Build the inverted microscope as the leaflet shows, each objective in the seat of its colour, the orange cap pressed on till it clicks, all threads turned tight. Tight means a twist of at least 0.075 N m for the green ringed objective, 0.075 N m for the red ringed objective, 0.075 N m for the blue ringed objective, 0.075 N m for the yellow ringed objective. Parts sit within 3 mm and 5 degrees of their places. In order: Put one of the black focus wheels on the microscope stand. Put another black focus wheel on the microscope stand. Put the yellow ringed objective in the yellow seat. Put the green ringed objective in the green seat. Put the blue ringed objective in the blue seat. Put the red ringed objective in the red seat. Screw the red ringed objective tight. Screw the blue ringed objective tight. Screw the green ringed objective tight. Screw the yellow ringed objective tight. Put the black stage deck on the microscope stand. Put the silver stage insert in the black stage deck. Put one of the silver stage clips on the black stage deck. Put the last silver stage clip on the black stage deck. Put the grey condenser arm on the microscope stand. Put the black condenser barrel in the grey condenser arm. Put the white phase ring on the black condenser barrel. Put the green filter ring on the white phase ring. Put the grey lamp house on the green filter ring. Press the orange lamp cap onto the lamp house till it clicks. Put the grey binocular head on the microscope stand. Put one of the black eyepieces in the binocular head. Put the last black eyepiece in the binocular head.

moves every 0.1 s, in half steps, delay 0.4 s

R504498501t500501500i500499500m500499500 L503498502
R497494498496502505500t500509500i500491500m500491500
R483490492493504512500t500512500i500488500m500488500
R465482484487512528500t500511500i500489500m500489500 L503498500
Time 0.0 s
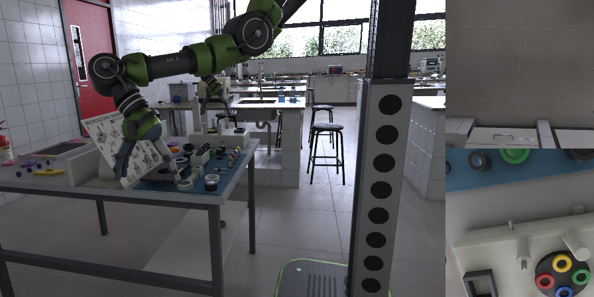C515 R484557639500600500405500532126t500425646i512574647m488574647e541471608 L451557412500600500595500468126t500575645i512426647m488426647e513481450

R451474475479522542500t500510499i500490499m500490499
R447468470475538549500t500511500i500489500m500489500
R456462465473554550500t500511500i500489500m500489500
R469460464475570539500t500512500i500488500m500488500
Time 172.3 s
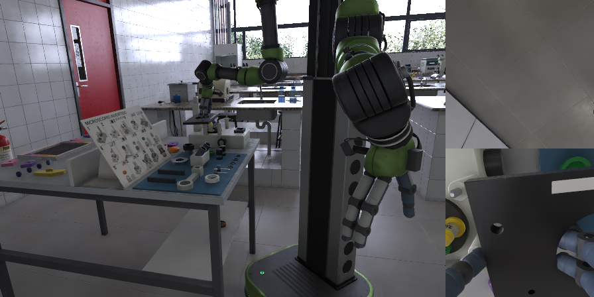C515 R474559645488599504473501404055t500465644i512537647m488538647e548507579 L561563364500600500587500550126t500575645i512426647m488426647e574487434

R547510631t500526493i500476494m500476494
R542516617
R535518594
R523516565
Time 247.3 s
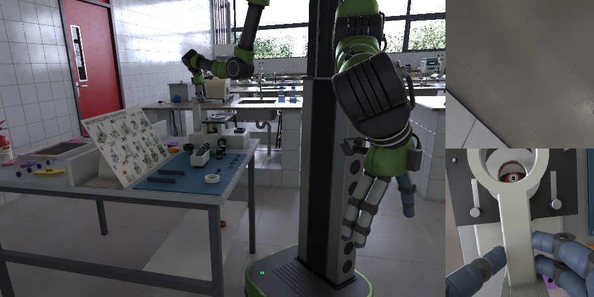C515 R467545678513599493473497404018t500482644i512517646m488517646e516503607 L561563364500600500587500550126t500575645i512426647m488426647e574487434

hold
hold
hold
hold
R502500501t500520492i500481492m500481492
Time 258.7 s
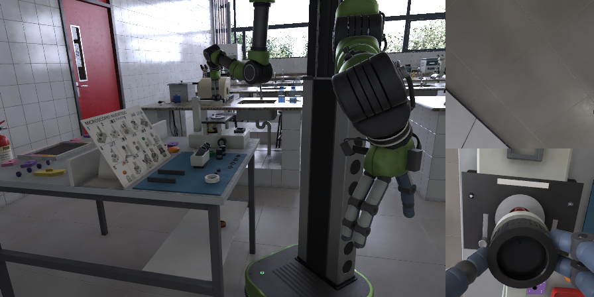C515 R486540673502600499492499400046t500469644i512532647m488532646e534508591 L561563364500600500587500550126t500575645i512426647m488426647e574487434

hold
Rt500514497i500487497m500487497
Rt500501500i500499500m500499500
Rt500499500i500501500m500501500
Rt500498500i500503500m500503500
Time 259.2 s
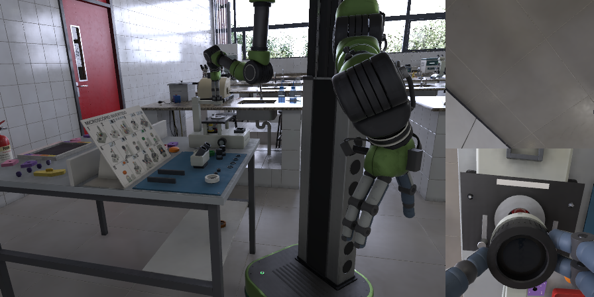C515 R486541673502600499492499400046t500469644i512532647m488532646e535508590 L561563364500600500587500550126t500575645i512426647m488426647e574487434

Rt500497500i500503500m500503500
Rt500493500i500507500m500507500
Rt500488500i500510500m500511500
Rt500490501m500509500
hold
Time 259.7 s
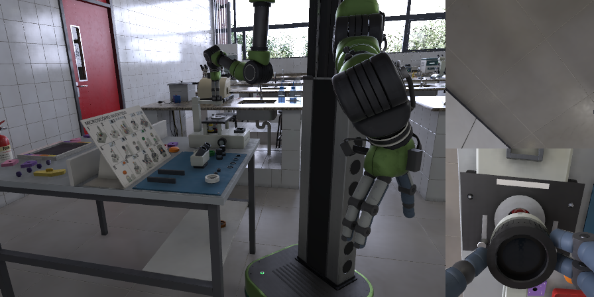C515 R486541673502600499492499400052t500466645i512535647m488535646e535508590 L561563364500600500587500550126t500575645i512426647m488426647e574487434

hold
hold
R502498501
R503490500
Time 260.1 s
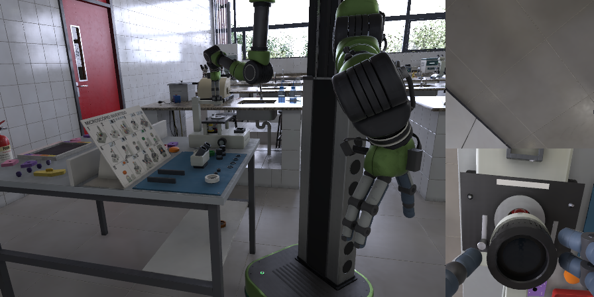C515 R486541673502600499492499400071t500455645i512544647m488544647e535508590 L561563364500600500587500550126t500575645i512426647m488426647e574487434

R502476494
R501462476500496500500
R498452443501492498500
R495454406502486497500
R492466371504484495500
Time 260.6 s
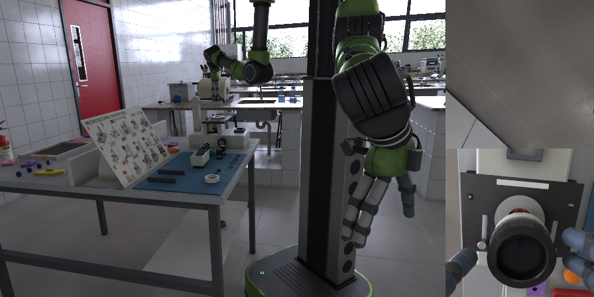C515 R486540673502600499492499400074t500454646i512545647m488545646e535508590 L561563364500600500587500550126t500575645i512426647m488426647e574487434

R491486346504482495500
R492504334502482494500
R492518331501482496500
R491530333499484494500
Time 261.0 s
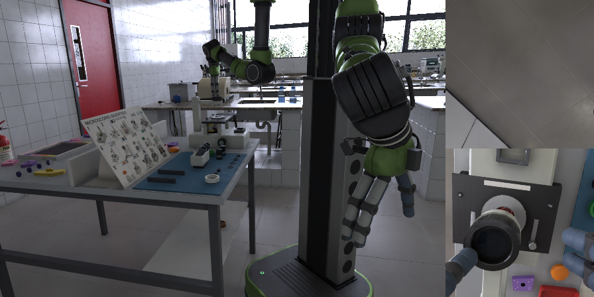C515 R485533660503600501498501400074t500454646i512545647m488545646e539508584 L561563364500600500587500550126t500575645i512426647m488426647e574487434

R490538334499484494500
R490546334499486494500
R490550334498486496500
R491556336497486498500
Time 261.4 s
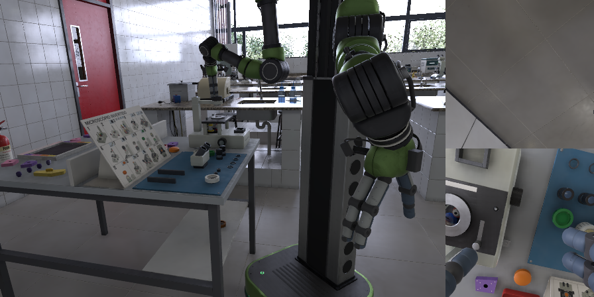C515 R483534632506600503508503400074t500454646i512545647m488545646e555506577 L561564363500600500587500550126t500575645i512426647m488426647e574487434

R496560336497484498500
R500564340496484499500
R505568341497482500500
R506572342496482502500
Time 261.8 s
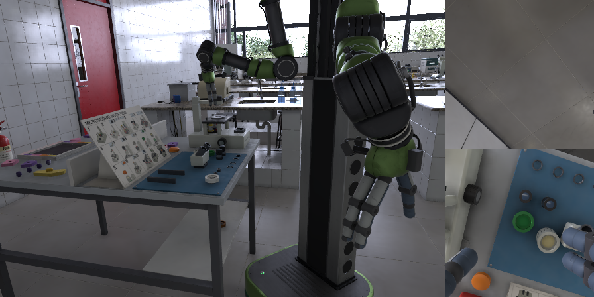C515 R481542605509600504516503401074t500454646i512545647m488545646e563504585 L561564364500600500587500550126t500575645i512426647m488426647e574487434

R508576343495480504500
R508582346495478504500
R507586348495476504500
R508592350494476505500
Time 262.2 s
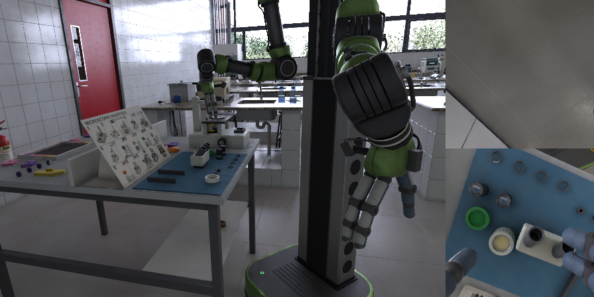C515 R481552579508600505525503403074t500454646i512545647m488545646e559505595 L561564364500600500587500550126t500575645i512426647m488426647e574487434

R505598354492474504500
R504604358491474506500
R503604370491472506500
R504598388491474506500
